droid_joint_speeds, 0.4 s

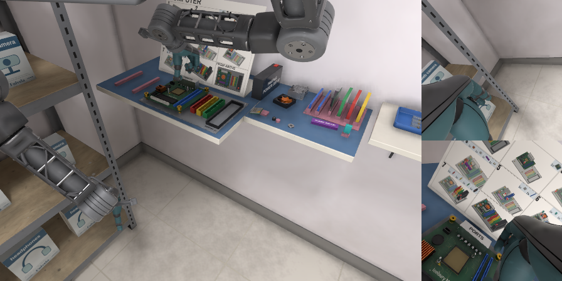R joints 32 28 -77 109 1 -92 95, 411 -62 972, -2 1 -100, 94 -35 -2, 28, tips 16 16 108, 16 74 108, 6 44 74, -10 40 66. L joints -9 7 -83 44 -48 -63 145, 75 111 632, -1 0 -100, -88 -48 1, 96, tips 15 12 123, 21 -106 124, 4 -106 125, -13 -107 122. Torso joints 577. Camera -372 -267 1364, 76 11 -64, 15 -99 0

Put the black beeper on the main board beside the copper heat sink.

[-0.13, 0.78, 0.02, 0.46, 0.02, 0.39, -0.01, 0.88, 0.000, 0.012, -0.003, 0.004, -0.019, -0.006, 0.000, 0.000, -0.002, 0.000, 0.000, -0.003, 0.00, -0.01, 0.00, -0.02, 0.00, 0.01, 0.01, 0.00, 0.000, 0.000, 0.000, 0.000, 0.000, 0.000, 0.000, 0.000, 0.000, 0.000, 0.000, 0.000, 0.002]
